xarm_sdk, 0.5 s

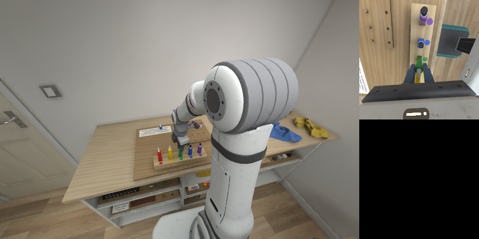R 432 40 134, 1 0 -100, -98 -20 0, 20. Base. Camera 8 133 679, 77 -16 -62, -20 -98 0
arm.set_servo_cartesian([432.5, 40.2, 134.1, -179.7, -0.2, -78.4])
arm.set_gripper_position(153)
base.move(0.0, 0.0, 0.0)

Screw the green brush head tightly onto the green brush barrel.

arm.set_servo_cartesian([432.7, 40.1, 134.0, -179.7, -0.2, -78.3])
arm.set_gripper_position(269)
base.move(0.1, 0.0, 0.0)
